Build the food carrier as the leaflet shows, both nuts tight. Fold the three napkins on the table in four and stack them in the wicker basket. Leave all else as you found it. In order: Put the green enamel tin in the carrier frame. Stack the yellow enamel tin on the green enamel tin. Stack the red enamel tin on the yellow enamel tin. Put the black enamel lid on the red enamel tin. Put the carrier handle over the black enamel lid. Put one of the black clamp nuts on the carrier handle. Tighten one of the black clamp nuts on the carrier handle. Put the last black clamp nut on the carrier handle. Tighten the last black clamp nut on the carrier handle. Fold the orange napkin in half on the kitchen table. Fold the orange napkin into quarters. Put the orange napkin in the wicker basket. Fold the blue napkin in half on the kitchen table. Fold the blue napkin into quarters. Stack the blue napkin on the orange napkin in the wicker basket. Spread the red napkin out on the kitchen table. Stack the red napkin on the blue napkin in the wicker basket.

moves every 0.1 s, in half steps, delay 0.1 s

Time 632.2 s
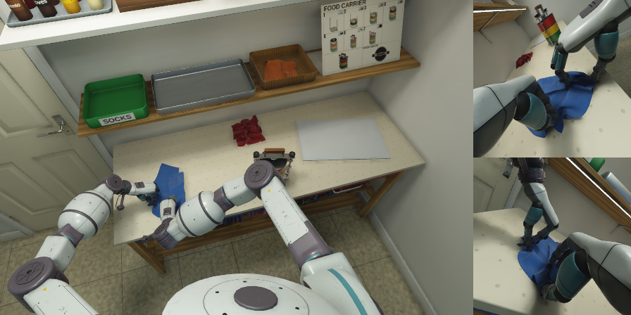C555 R415803386495594533487467593053t521521653i530594654m506594654e519709370 L388805403503600502416503446000t516449653i529443653m504436656e355711288

L496478499
L496480499
hold
hold
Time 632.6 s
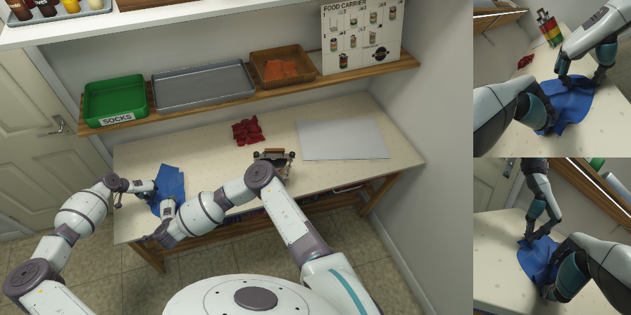C555 R415803386495594533487467593053t521521653i530594654m506594654e519709370 L387800403503600502416503446000t516449653i529443653m504436656e353709287

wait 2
Rt500496500
L498502501500498500500
Rt500497500 L491502499500496500500
L480500499499494498500
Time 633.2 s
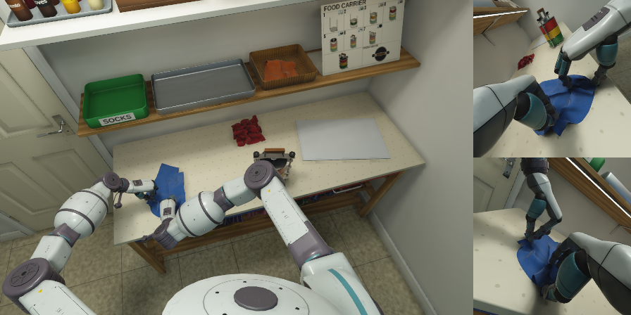C555 R415803386495594533487467593053t521521653i530594654m506594654e519709370 L387800403503600502416503446000t516449653i529443653m504436656e353709287

Rt501497501 L472500499501492497500
L466502500501490497500
L463502498502488499500
L461502499502486499500e491494486
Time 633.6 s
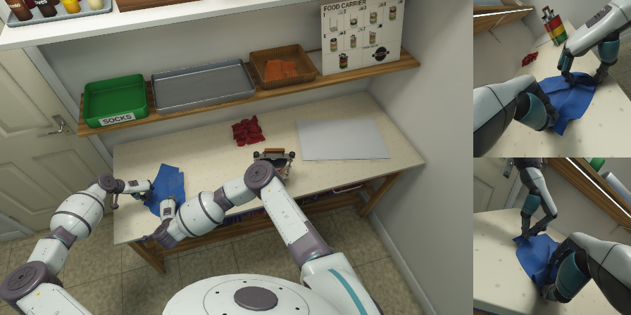C555 R415803385495594533487467593052t521522653i530594654m506594654e519709370 L382800403504600503419505441000t516449653i529443653m504436656e352709285

L461504499502488499500e491494488
L462504501502488499500
L463506498499488498500
L462506501500488500500
